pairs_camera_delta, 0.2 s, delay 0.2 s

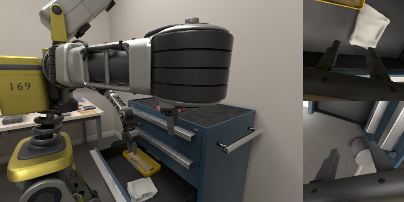R 80 93 516, 13 94 30, 38 -33 86, 56. L -107 283 810, 15 99 1, 58 -8 -81, 50. Base. Camera 614, 0 -98 -20

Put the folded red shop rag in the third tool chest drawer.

R: position x=+0 y=+0 z=+0 | L: position x=-3 y=-86 z=-5 rotation rx=+5.7 ry=-1.1 rz=+3.3 | base forward=+0 left=+0 turn_left=+0.0
